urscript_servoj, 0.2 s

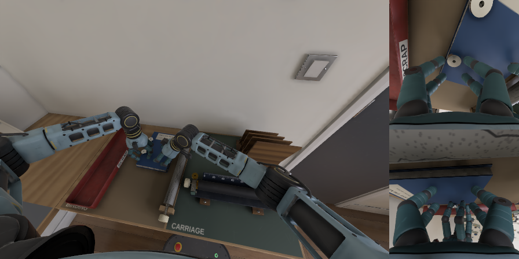R joints 52 -5 -71 71 58 -60 -109, 438 216 45, 6 59 -81, -99 10 0, 60, tips 19 -38 131, 19 38 131, -19 38 131, -19 -38 131. L joints 67 66 -84 103 82 -81 147, 430 310 37, -8 -2 -100, 34 -94 0, 32, tips 19 24 131, 19 -24 131, -19 -23 131, -19 23 131. Torso joints 687. Base. Camera 129 13 587, 67 11 -74, 16 -99 0
servoj([0.9054, -0.0798, -1.2424, 1.2467, 1.0194, -1.0548, -1.9063]) # right
rq_move(118) # right
set_thumb([0.019, -0.038, 0.131]) # right
set_index([0.019, 0.038, 0.131]) # right
set_middle([-0.019, 0.038, 0.131]) # right
set_ring([-0.019, -0.038, 0.131]) # right
servoj([1.1775, 1.1554, -1.4625, 1.8058, 1.4249, -1.4124, 2.5671]) # left
rq_move(183) # left
set_thumb([0.019, 0.024, 0.131]) # left
set_index([0.019, -0.024, 0.131]) # left
set_middle([-0.019, -0.023, 0.131]) # left
set_ring([-0.019, 0.023, 0.131]) # left
set_torso([0.687])
set_base([0.000, 0.000, 0.0000])

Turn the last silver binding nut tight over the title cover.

servoj([0.8935, -0.0836, -1.2506, 1.2253, 1.0134, -1.0358, -1.9188]) # right
rq_move(94) # right
set_thumb([0.020, -0.041, 0.131]) # right
set_index([0.019, 0.046, 0.132]) # right
servoj([1.1734, 1.1512, -1.4562, 1.7970, 1.4368, -1.3922, 2.8570]) # left
set_base([0.000, 0.000, -0.0002])
